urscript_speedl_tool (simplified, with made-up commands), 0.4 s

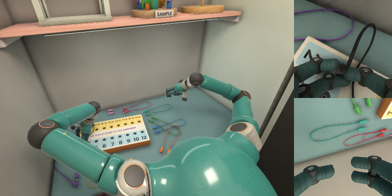R 139 524 854, -44 72 53, -89 -26 -37, 22, tips 0 -20 129, 12 19 131, -12 19 131. L -410 659 598, -49 85 -20, -60 -16 78, 0, tips 0 9 129, 12 -13 132, -12 3 128. Base. Camera 716, -2 54 84, 100 4 0

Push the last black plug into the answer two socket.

right: speedl(in_tool([0.000, 0.000, 0.000, 0.00, 0.00, 0.00]), a=5)
right: rq_move(210)
right: set_thumb([0.000, 0.000, 0.000])
right: set_index([0.000, 0.000, 0.000])
right: set_middle([0.000, 0.000, 0.000])
left: speedl(in_tool([-0.015, -0.006, 0.027, -0.02, 0.03, -0.01]), a=5)
left: rq_move(255)
left: set_thumb([0.000, 0.001, 0.003])
left: set_index([0.000, 0.000, -0.003])
left: set_middle([0.000, 0.000, 0.000])
set_base([0.000, 0.000, 0.000])
